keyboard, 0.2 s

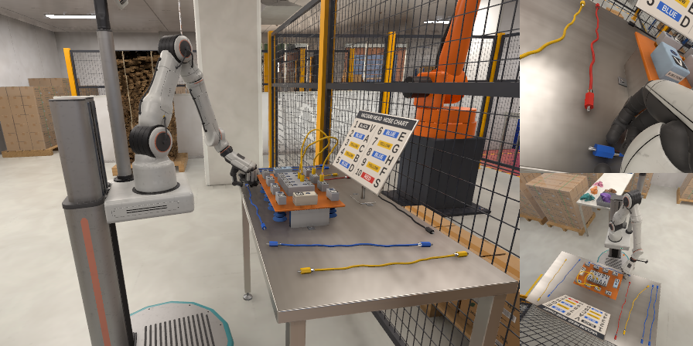R -73 490 1432, 2 100 8, 98 0 -18, 16, tips 24 40 155, 24 94 156, 9 62 105, -14 57 94, -30 55 84. Base. Camera 1368, 0 28 96, 100 1 0

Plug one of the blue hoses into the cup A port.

-
